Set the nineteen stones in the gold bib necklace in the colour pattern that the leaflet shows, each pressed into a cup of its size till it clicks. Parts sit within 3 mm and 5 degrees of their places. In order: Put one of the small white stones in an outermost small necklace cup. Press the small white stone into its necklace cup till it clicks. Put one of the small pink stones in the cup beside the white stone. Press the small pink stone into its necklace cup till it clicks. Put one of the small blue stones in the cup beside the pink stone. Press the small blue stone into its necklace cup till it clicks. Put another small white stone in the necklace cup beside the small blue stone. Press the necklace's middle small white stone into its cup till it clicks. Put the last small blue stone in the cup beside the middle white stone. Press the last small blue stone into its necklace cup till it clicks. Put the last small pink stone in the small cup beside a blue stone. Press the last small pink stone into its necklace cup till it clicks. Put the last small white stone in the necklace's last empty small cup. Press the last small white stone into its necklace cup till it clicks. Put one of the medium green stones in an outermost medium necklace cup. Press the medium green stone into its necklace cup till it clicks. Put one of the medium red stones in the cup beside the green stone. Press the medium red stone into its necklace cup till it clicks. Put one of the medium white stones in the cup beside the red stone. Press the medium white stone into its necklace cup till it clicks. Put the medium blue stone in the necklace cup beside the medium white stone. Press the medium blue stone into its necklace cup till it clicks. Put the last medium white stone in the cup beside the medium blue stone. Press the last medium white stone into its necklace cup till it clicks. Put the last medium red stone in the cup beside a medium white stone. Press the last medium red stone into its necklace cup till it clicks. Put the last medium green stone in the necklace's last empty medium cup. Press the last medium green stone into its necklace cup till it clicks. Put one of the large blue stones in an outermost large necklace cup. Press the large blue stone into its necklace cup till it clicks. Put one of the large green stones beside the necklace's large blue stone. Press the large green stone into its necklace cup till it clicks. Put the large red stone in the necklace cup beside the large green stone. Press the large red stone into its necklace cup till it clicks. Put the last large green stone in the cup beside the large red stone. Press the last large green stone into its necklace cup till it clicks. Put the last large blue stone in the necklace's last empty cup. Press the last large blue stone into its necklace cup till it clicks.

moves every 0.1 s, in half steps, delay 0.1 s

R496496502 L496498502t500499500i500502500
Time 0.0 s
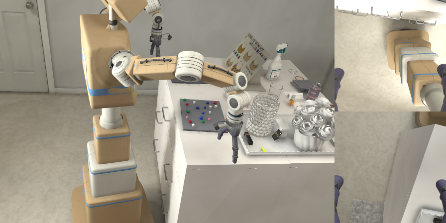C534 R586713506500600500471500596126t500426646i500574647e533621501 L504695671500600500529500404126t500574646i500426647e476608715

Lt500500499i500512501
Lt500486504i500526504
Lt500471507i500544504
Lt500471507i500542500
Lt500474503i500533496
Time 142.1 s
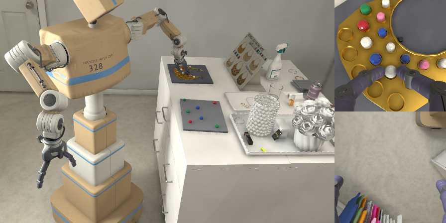C534 R423721462500600500562500579126t500426646i500574647e391626503 L555755755526584547587500451015t500517646i500485647e503659745

hold
L497502501
L497506501
L497508501
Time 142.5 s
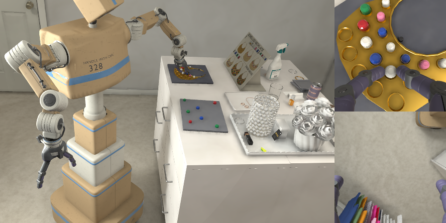C534 R423721462500600500562500579126t500426646i500574647e391626503 L555756755526584547587500451015t500517646i500485647e503659745

L497506501
L497502501
hold
hold
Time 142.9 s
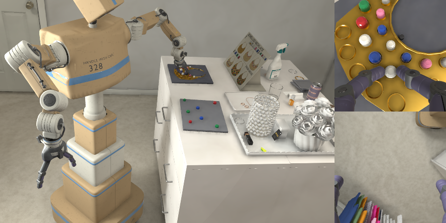C534 R423721462500600500562500579126t500426646i500574647e391626503 L554757755526584547587500451015t500516646i500485647e504659745

Lt500499500i500501500
L497494501t500499500i500501500
L497484501t500502500i500498500
L497476501t500503500i500497500
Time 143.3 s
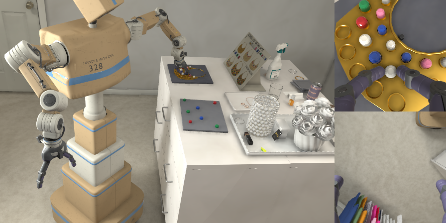C534 R423721462500600500562500579126t500426646i500574647e391626503 L554756755526584547587500451016t500517646i500485647e503659745

L497480501
Lt500501500i500497500
hold
hold
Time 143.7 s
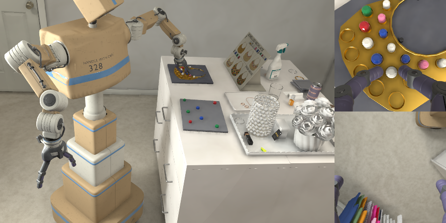C534 R423721462500600500562500579126t500426646i500574647e391626503 L554754755526584547587500451021t500520646i500482647e502659746

L500500500t500495500i500506500
L502500501
L500500500t500495500
L498502499t500495500i500506500
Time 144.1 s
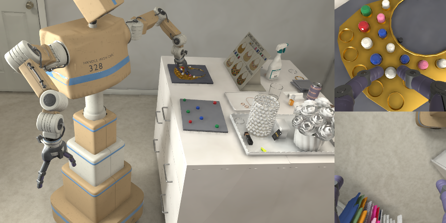C534 R423721462500600500562500579126t500426646i500574647e391626503 L555754755526584547587500451012t500515646i500486647e502659745

L498508499t500495500i500506500
L499512502t500495500i500506500
L497512501t500495500i500501499
L497514501t500497499i500506498
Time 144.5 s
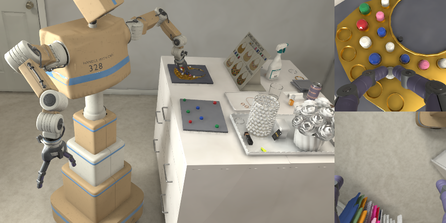C534 R423721461500600500562500579126t500426646i500574647e391626503 L555756755527584548587500451005t500511646i500490647e504659745

Lt500497498i500507497
Li500507498
hold
hold
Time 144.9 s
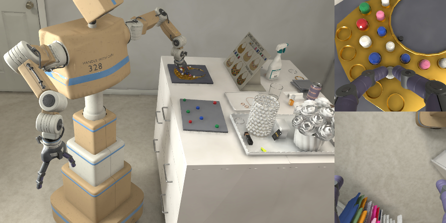C534 R423721461500600500562500579126t500426646i500574647e391626503 L555756755527583548587500451005t500511646i500490646e504659745

L500490500t500497499i500505499
L501470496t500499500i500502500
L504468476496506502500t500502500i500499500e491500503
L506476448495510504500t500511501i500488501e509506497
